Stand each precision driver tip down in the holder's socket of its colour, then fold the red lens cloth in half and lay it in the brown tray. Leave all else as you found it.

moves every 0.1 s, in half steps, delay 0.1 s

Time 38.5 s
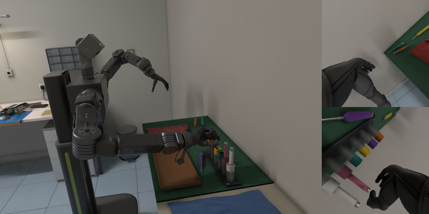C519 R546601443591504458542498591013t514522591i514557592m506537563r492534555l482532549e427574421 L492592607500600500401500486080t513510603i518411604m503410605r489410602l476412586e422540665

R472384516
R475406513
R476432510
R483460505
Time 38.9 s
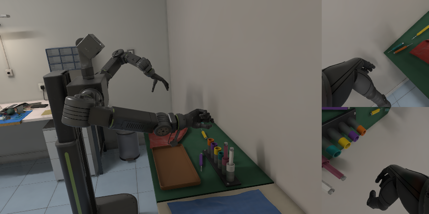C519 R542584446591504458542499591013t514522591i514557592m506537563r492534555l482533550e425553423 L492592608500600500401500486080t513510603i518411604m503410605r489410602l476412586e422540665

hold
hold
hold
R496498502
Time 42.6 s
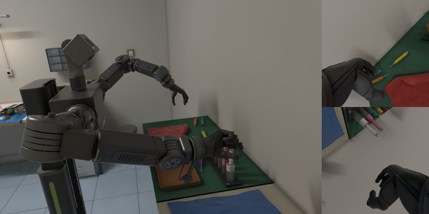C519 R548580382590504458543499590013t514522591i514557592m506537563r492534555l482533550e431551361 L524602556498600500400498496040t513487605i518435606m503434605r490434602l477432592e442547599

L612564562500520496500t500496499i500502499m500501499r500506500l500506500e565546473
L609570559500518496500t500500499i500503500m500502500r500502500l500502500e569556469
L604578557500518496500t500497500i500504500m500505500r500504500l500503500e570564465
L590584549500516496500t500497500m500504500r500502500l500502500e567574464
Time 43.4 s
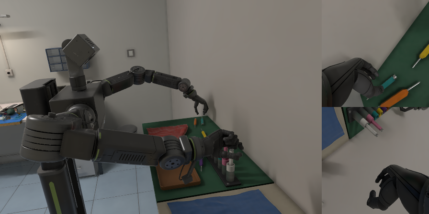C519 R549580382590504458543499590013t514522591i514557592m506537563r492534555l482533550e431551361 L554627571499600500401500514023t513479604i518444605m503443605r490442602l477441592e460565589

Lt500500501i500499500
hold
L498500501500500500500t500501500
Li500499500
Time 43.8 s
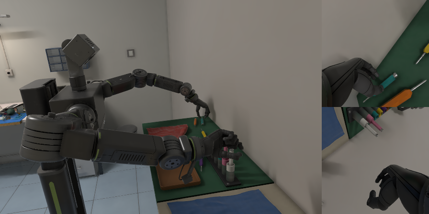C519 R548580382590504458543499590013t514522591i514557592m506537563r492534555l482533550e431551361 L555630572500600500401500514023t513478605i518444605m503443605r490442602l477441592e461567589

hold
hold
L498508501
L497518499
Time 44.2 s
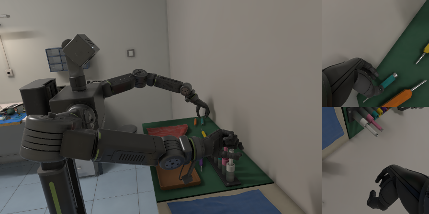C519 R549580382590504458543499590013t514522591i514557592m506537563r492534555l482533550e431551361 L555630572500600500401500514023t513479604i518443605m503443605r490442602l477441592e461567589

L497526499
L498530501
L496530502
L496526502
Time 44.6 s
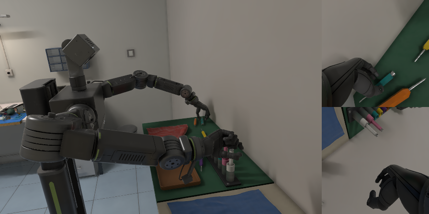C519 R549580382590504458543499590013t514522591i514557592m506537563r492534555l482533550e431551361 L555635572500600500401500514023t513479604i518443605m503443605r490442602l477441592e462569588

L496516502
hold
hold
L498500501
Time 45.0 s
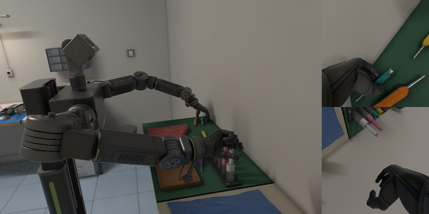C519 R549580382590504458543499590013t514522591i514557592m506537563r492534555l482533550e431551361 L555637572500600500401500514023t513479604i518443605m503443605r490442602l477441592e462571588

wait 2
L497500499t500495500i500505500m500505500r500505500l500505500
hold
Li500506500m500505500r500505500l500505500
Lt500496500i500506500m500505500r500505500l500505500
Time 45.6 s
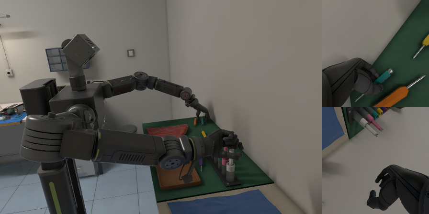C519 R549580382590504458543499590013t514522591i514557592m506537563r492534555l482533550e431551361 L555638572500600500401500514015t513475604i518447606m503447605r490447602l477445592e462571588

Lt500501500i500506500m500505500r500505500l500505500
Lt500499499i500502499m500500499r500506500l500506500
Lt500493498i500503498m500500499
Lt501490497
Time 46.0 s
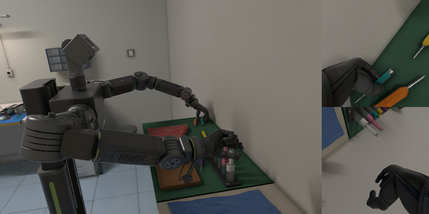C519 R549580382590504458543499590013t514522591i514557592m506537563r492534555l482533550e431551361 L555638572500600500401500514014t513476604i518450605m503449605r489452603l477452592e462571588

Lm500501500
Lt500492498
Lt500493499i500504499r500503499
hold
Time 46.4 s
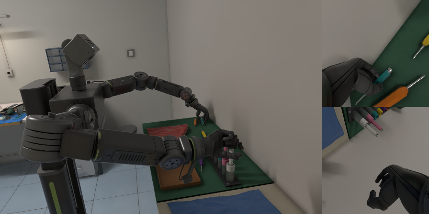C519 R549580382590504458543499590013t514522591i514557592m506537563r492534555l482533550e431551361 L555638572500600500401500514012t513474604i518449605m503449605r489452603l477453592e462571588

L496500502
L494500502
hold
hold
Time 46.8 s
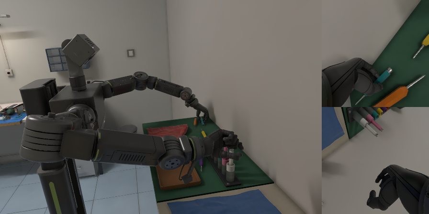C519 R549580382590504458543499590013t514522591i514557592m506537563r492534555l482533550e431551361 L555638572500600500401500514012t513474605i518449605m503449605r489452603l477453592e462571588

hold
L501500493
L506498482
L511498469
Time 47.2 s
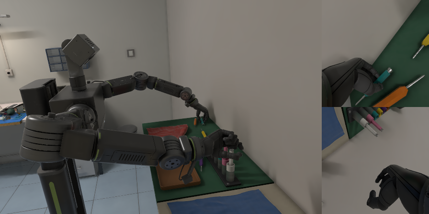C519 R548580382590504458543499590013t514522591i514557592m506537563r492534555l482533550e431551361 L555638571500600500401500514012t513474605i518449605m503449605r489453603l477453592e462571588

L516498461
L517498463
L513498469
L507498480t499493498m500501499r501503499
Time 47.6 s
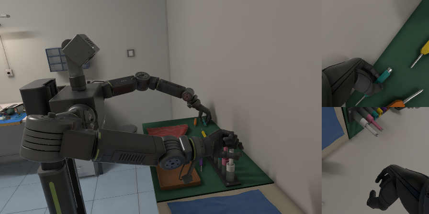C519 R549580382590504458543499590013t514522591i514557592m506537563r492534555l482533550e431551361 L558637565500600500401500514012t514474605i518449605m503449605r489453603l477453592e465571584

hold
hold
hold
hold
L498498501t499497499i500502499r500501500
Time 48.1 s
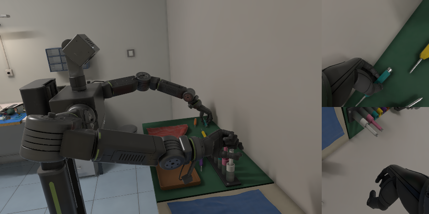C519 R549580382590504458543499590013t514522591i514557592m506537563r492534555l482533550e431551361 L559637564500600500401500514012t514474605i518449605m503450604r490453603l477453592e466571583

Lt500501500i500501500r499500500
Li500499500m500499500r500499500l500499500
Lt500501500i500498500m500498500r500498500l500498500
Lt500502500i500497500m500496500r500497500l500497500
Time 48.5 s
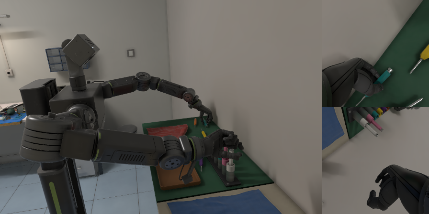C519 R549580382590504458543499590013t514522591i514557592m506537563r492534555l482533550e431551361 L559637564500600500401500514015t514476605i518448605m503449604r489452603l477452592e466571583

Lt500503500i500497500m500496500r500497500l500496500
Lt500506500i500492500m500492501r501492499l499489500
Lt499505500r501491499l500488500
Lr500491500
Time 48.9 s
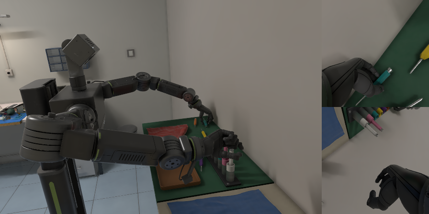C519 R549580382590504458543499590013t514522591i514557592m506537563r492534555l482533550e431551361 L559637564500600500401500514027t513481605i518441605m503442605r490445602l476442592e466571583

Lm500498500r500494500l501495500
hold
hold
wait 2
L498490501
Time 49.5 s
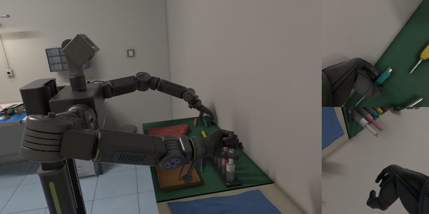C519 R549580382590504458543499590013t514522591i514557592m506537563r492534555l482533550e431551361 L559637564500600500401500514030t513482605i518439605m503440605r490439602l477437592e466571583

L498474501e499484498
L497464499506500498500
L496460495514500498500
L495470489524500496500
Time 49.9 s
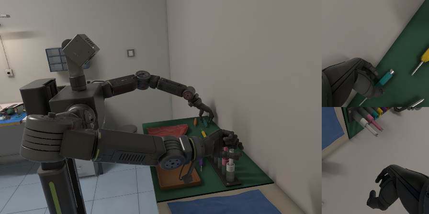C519 R549580382590504458543499590013t514522591i514557592m506537563r492534555l482533550e431551361 L559633564501600503401500514030t513482605i518439605m503440605r490439602l477437592e466567583

L496482484533500497500e511470478
L495492483539500495500e512480478
L495498483543500493500e516492476
L495498483540500492500e518496475
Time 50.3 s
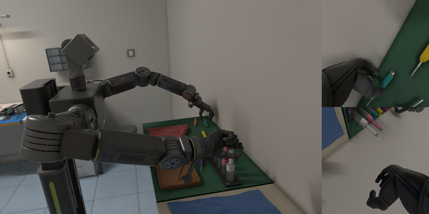C519 R549580382590504457543498590013t514522591i514557592m506537563r492534555l482533550e431551361 L558631562503597522401500514030t513482605i518439605m503440605r490439602l477437592e467563580

L498498484536500494500e516502476
L497498488528500495500e512506482
L498498494518500497500
hold
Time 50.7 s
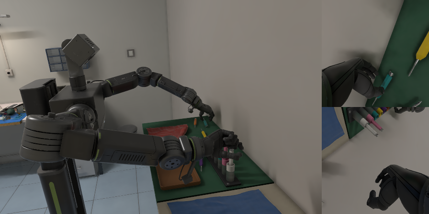C519 R549580382590504458543498590013t514522591i514557592m506537563r492534555l482533550e431551361 L558631560506592539401500514030t513482605i518439605m503440605r490439602l477437592e469563577

hold
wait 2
Lt500501500i499499500
L498500501t500506501i499492502m500507497r500504498l500501500
Lt500516501i497482501m501520481r500516489l502513496
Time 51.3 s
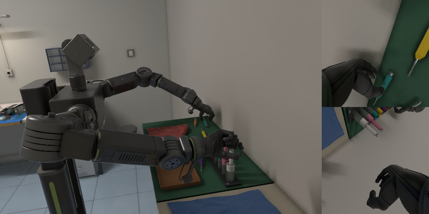C519 R549580382590504458543499590013t514522591i514557592m506537563r492534555l482533550e431551361 L558631560506591540401500514032t513484605i517437606m503441604r490440602l477437592e469563577

Lt500524499i496476498m501522468r501525472l505527484
Lt500522498i496480497m501514467r502522461l505528468
Li498488497m500505479r501511467l504516464
Li498496499m501501489r501502481l501505477
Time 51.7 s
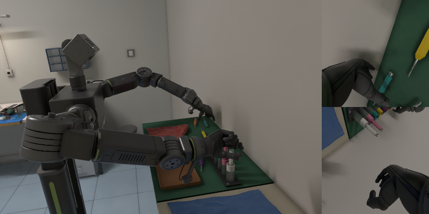C519 R549580382590504458543498590013t514522591i514557592m506537563r492534555l482533550e431551361 L558631560506591540401500514058t513508604i513412604m505463569r491467563l483468562e469563577

Li499499500m500501494
Lt500501500
L496500502t500493501i500504501m500500498r500500499l500499497
L498508501500496500500t500490498i500508500
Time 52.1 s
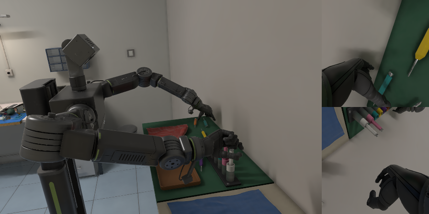C519 R549580382590504458543498590013t514522591i514557592m506537563r492534555l482533550e431551361 L558631560506591540401500514059t512509604i513413604m505463563r492466556l482468552e469563577

L498518501500492500500t500488494i500512493
L500528500500490500500i500511490
L499534498500488500500t501496495i500510487
L499534498500488500500i501510492
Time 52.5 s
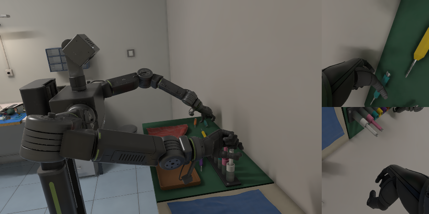C519 R549580382590504458543498590013t514522591i514557592m506537563r492534555l482533550e431551361 L559635560504591541400500510031t518489604i513428596m505463563r492466556l482467550e471565575

L498534501500490500500i501511496
L498530501t498505490i501505499
L498526501t499500488i500504500
Lt500493491i500502500
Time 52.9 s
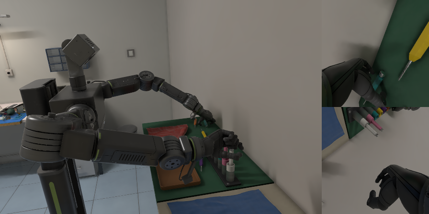C519 R548580382590504458543498590013t514522591i514557592m506537563r492534555l482533550e431551361 L559640560502591541400500505032t512495596i514437592m505463563r492466556l482467550e472569574

L498510501t502488495
Lt501493499
Lt500499500i501504499m500500499r500500499l500500499
Lt500498499i501506498m500500497r500500497l500500498
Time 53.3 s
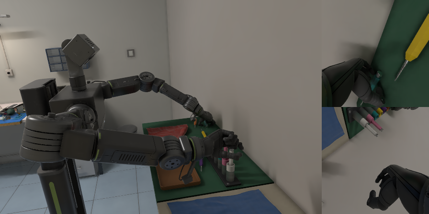C519 R548580382590504458543498590013t514522591i514557592m506537563r492534555l482533550e431551361 L559641559502591541400500505022t513486591i514440591m505463562r492466556l482467550e472569573

Li501508498l501500498
Lt501497499i501507499m500500497l501500498
Lt501496499i501506499m500500497r500500498l501500498
L498500501t501495499i501505499r500500498l500500498
